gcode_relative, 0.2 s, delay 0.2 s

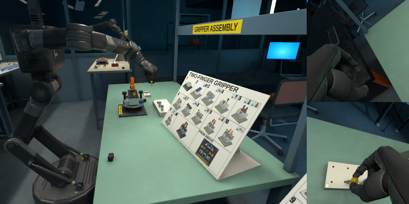R 618 -196 170, 9 20 -97, 93 -37 1, 1, tips 15 35 124, 17 57 126, 6 45 63, -10 42 56, -22 41 51. L 510 425 327, 0 1 -100, -100 0 0, 17, tips 15 -24 124, 16 -69 126, 7 -43 74, -10 -40 66, -21 -39 60. Base. Camera 422 -1213 429, 19 92 -35, 98 -20 0

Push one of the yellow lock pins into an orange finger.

T1 G91 G1 X-24.9 Y-22.4 Z7.2 A10.1 B-3.1 C3.2 S0.0
T2 G91 G1 X-0.3 Y-0.4 Z0.2 A0.0 B0.0 C0.0 S16.7
